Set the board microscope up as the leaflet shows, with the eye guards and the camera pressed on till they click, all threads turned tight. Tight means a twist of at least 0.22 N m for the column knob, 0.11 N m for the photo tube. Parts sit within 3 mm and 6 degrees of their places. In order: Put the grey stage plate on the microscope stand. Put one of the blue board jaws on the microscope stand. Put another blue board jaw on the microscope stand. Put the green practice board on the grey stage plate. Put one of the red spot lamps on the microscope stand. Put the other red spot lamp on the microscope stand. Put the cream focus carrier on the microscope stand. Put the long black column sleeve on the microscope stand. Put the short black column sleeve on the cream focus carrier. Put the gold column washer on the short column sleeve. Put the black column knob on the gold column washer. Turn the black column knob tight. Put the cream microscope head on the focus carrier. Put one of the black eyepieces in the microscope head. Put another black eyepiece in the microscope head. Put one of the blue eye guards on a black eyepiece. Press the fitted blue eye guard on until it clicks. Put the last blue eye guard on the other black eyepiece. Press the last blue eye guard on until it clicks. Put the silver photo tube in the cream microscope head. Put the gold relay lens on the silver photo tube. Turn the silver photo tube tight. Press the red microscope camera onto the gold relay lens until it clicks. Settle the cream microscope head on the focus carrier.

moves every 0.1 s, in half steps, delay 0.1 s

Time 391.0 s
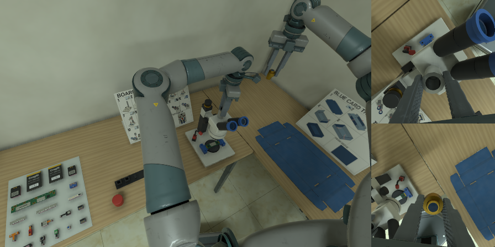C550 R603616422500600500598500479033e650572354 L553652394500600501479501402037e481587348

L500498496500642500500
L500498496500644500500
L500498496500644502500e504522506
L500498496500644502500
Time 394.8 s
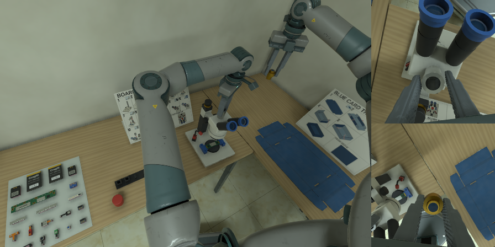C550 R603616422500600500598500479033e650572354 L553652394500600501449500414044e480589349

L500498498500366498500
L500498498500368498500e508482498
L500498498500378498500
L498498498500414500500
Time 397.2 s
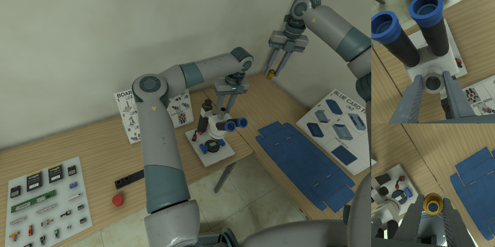C550 R604616422500600500598500479033e650573354 L553652394500600501402500482036e480592349

L498498498500502500513
hold
hold
hold
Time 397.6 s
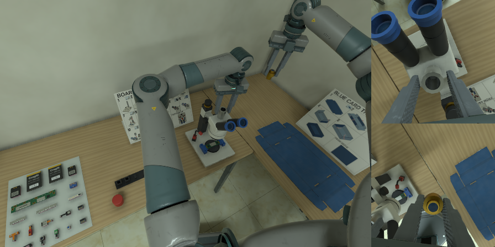C550 R603616422500600500598500479033e650573354 L553652394500600501401500483049e480592349

L500480496
R498496494 L500460496e510476498
R488494488 L496442494
R471494481 L490438488
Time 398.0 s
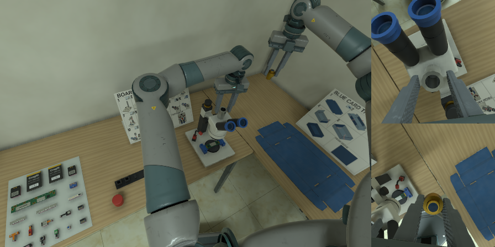C550 R603616422500600500598500479033e650573354 L553649394500600501401500483049e480589349

R445502466500496500500 L471450475500498500500
R419516452500492500500 L449468462500494500500
R396530439500490500500 L420494442500486500500
R382542432500488500500 L398514427500480500511e391508459
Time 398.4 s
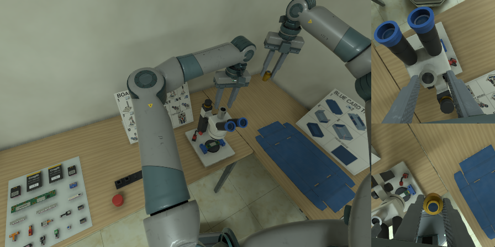C550 R596617418500600500598500481033e649572355 L549641391500600501402500482049e476586347

R374548428500488500500 L385532417500474500500e374516448
R372552426500488502500 L379542414498470500500e376522442
R376556426500488502500 L379550412498468500500e376532434
R382560428500488502500 L381556412498468500500e378536426
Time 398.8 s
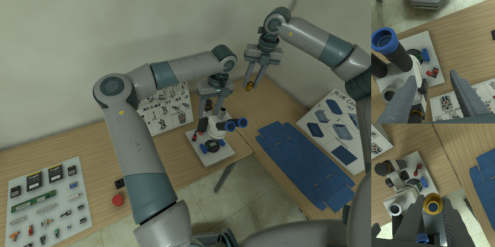C550 R575625407500600501599500487033e643574357 L531645379500600502405500469060e456587338

R396556437500490502500 L383558411498468500500
R416552448500492502500 L383556413498468500500
R445546466 L383556413498466500500
R471538481 L385556413498466500500
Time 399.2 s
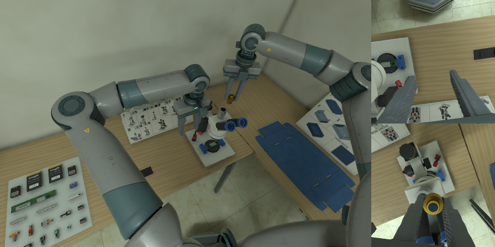C550 R557635396500600501600500493033e633578359 L510655364500600501413501451060e435594325

R492524492 L385556411498468500500e405542387
R500510496 L387554413498468502500e410540381
L385554413498468502500e418540372
L385554413498468502500e426536364
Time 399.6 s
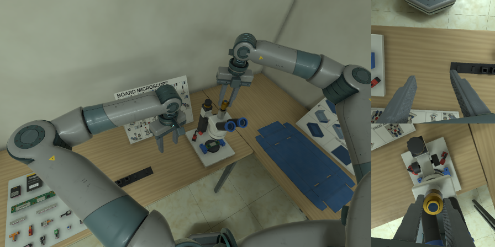C550 R552640394499600501600501494033e631581360 L490665350500600501424501435060e418601305

Re494494498 L383554413500468500500
L385556413500468500500
L385556413500468500500
L387562413498468502500
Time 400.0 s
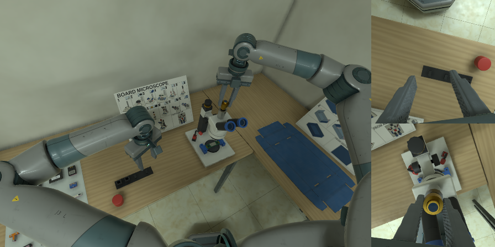C550 R552640394499600501600501494033e631580360 L470675336500600501438501422060e405607280

L391568417498468502500
L398578423500468502500
L406592431500468500500
L418604438500472500500
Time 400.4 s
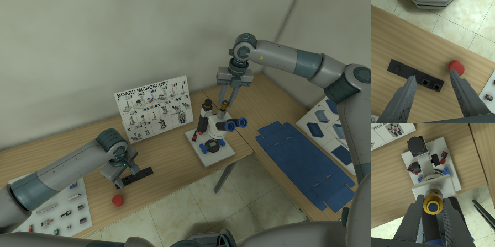C550 R552640394499600501600501494033e631580360 L451687322500600500454500411060e400613253

L441604454500480502500
L461596469500488502500
L482576485
L492554492
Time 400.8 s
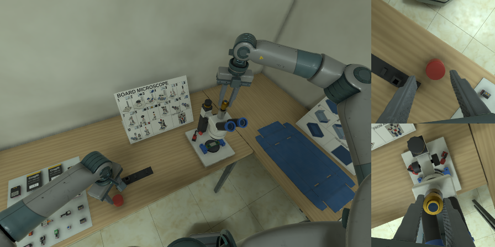C550 R552640394499600501600501494033e631580360 L439704313500600500466500406060e400615241

L500530496
hold
hold
hold
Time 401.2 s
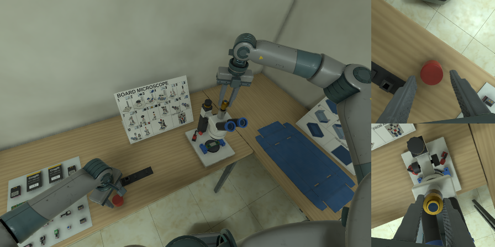C550 R552640394499600501600501494033e631580360 L438712313500600500467500406060e400615241

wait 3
R506498498 L504496500
L506496502
hold
L504498500
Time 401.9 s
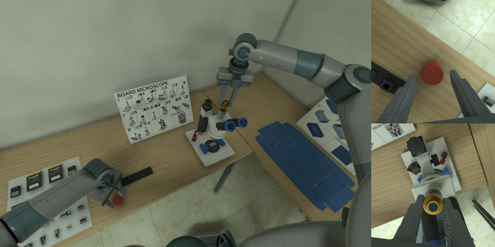C550 R553640394499600501600501494033e632580360 L438712313500600500467500406060e400616242

R504498498
hold
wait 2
R502500496500500498500
hold
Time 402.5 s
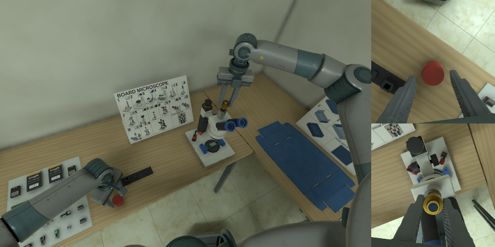C550 R553640394499600501600501494033e632580360 L438712313500600500467500406060e400616242

R500500496
R502502496
R502506496
R504510496
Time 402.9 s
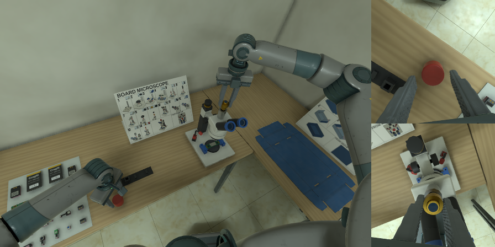C550 R553641394500600501600500494033e631580360 L438712313500600500467500406060e400616242

R504510498
R502512498
R502512498
R502514498
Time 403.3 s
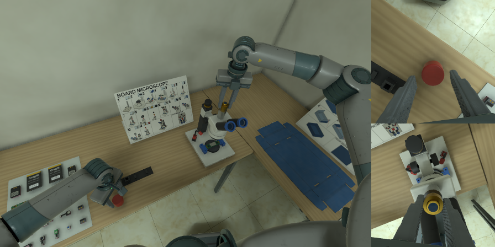C550 R553643394500600501600500494033e631581360 L438712313500600500467500406060e400616242

R502512498
R502512498
R504512498
R504510498
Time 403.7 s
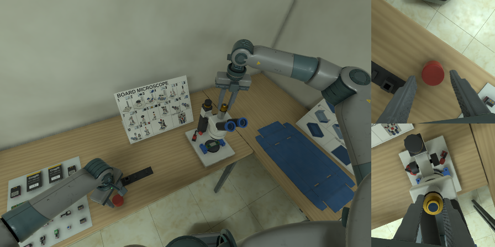C550 R553646394500600501600500494033e631583361 L438712313500600500467500406060e400616242

hold
hold
hold
R502500498500500500513e496496504 L502514500500498500500e499490518
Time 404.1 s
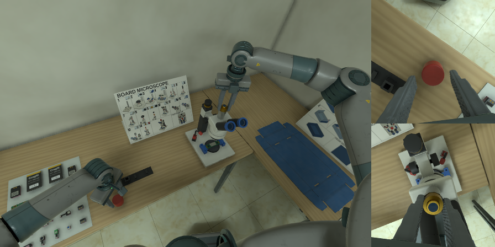C550 R553647394500600501600500494033e632583361 L438712313500600500467500406060e400616242

L500532500
L500550500
R502500498 L500560498
L502552498
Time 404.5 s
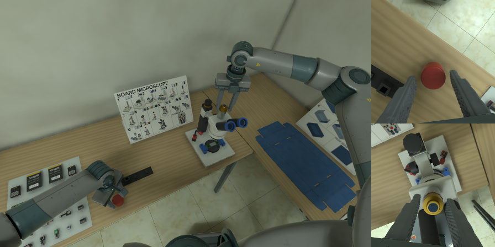C550 R553647394500600500600500494046e632582361 L438718313500600500467500405060e400614245

L502536498
L502518498
hold
hold
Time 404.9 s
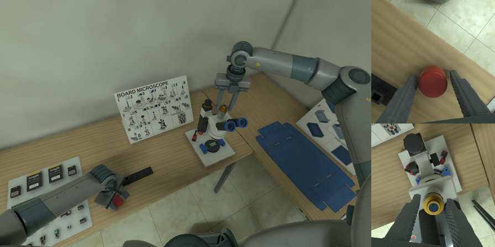C550 R553647394500600500600500495046e632582361 L438724313500600500467500405060e400616248

hold
L502498498500500500460
L502498498500500500460
L502498498500500500460
L502498498500500500490
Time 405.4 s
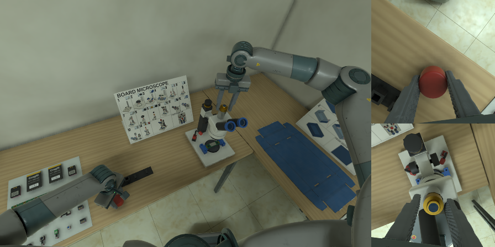C550 R553647394500600500600500494046e632582361 L438724313500600500467500405045e400616248

L502498498500500500490
L502498498500500500490
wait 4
R504478498 L504482500
R506460498 L508464502
R514448498 L524444515500498500500
R530450497 L545432529500494502500
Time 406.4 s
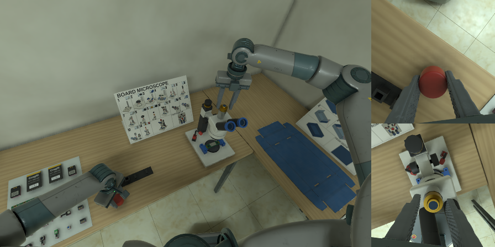C550 R553643394500600501600500495046e632581361 L438721314500600500467500405044e400616248

R564460502 L573420548500486500500
R600468507 L594410563500476500500
R634478510 L606404573500468500500
R654482511500500500505e621500476 L612404575500464500500
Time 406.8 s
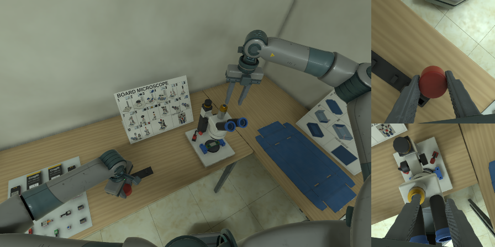C550 R564637395500600501600500494046e639578359 L450708322500600500477501403044e401615255

R662486511e627504468 L612404575500462500500
R662488509498500500500e621506464 L614406577500460500500e536476643
R646492508 L612406577500460500500e544470647
R626496506 L612408577500460500500
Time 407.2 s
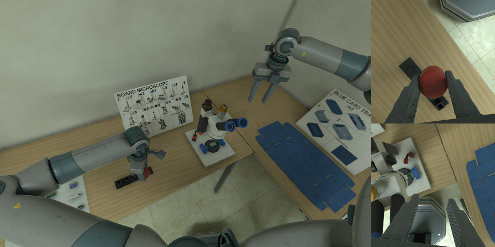C550 R591635397500600501600500494051e661578354 L469692335500600500499500400044e404614277

R594498505 L614408577500460500500
R566498502 L614408577500460500500e574452636
R538498499 L614408577502460498500
L612406575502460498500
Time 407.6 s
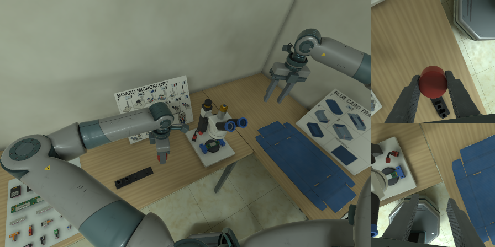C550 R607635398500600500600500495051e674580349 L489677349499600500523500403044e415607302

L612406575502462498500
L612406575500462500500
R500498498 L612408577500462500500
L614408577502460500500e613438589
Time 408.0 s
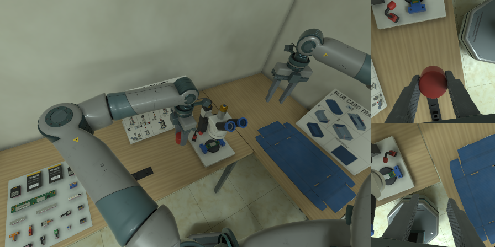C550 R608634398500600500600500494051e676581348 L508661362500600500544500410044e430597321

L614408577502460500500e616436579
L614406575502460500500e620436570
L612410575502460500500e626440562
L612412577502462500500
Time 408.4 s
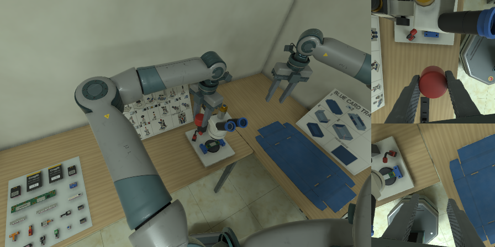C550 R608634398500600500600500494051e676580348 L527645376499600500564500424044e450586335

L610422575502466500500
L606434571502472500500
L588460559502482500500
L565488546504490500500
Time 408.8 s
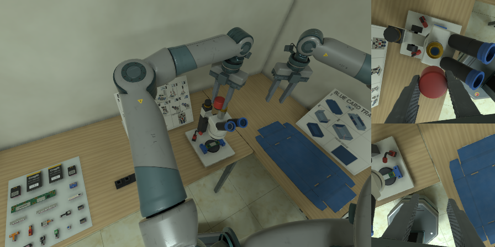C550 R608635398500600500600500494051e676580348 L546633389499600499578500438044e472578343

L539514527
L516528514502498498500
L504524504
hold
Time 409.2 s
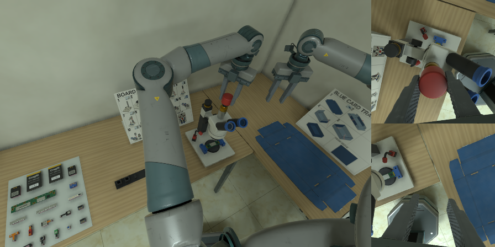C550 R608634398500600500600500494051e676580348 L553635394500600500580501440044e483579347

L498502498
hold
L498498496
hold
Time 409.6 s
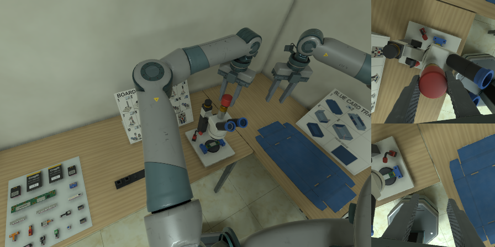C550 R608634398500600500600500494051e676580348 L553636394500600501580501440044e482579347

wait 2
R496498496 L494498496
R494498496 L494498494
hold
L496498496
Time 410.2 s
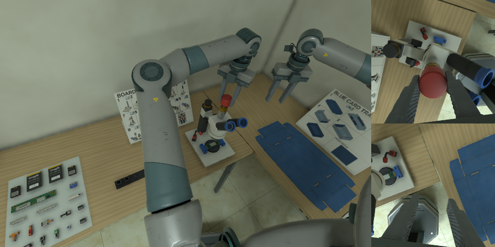C550 R608635398500600500600500494051e676580348 L553636394500600501580501440044e482579347

hold
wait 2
L500500498
L500502500
hold
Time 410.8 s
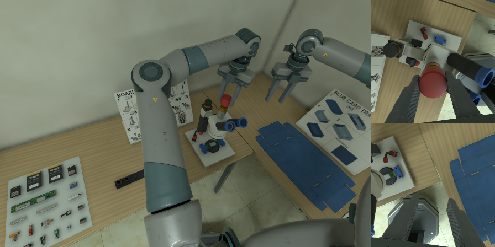C550 R608635398500600500600500494051e675580348 L553636394500600500580500440044e482580347

L500502500502500500500
L498504498
L498506496
L498508496e502502502
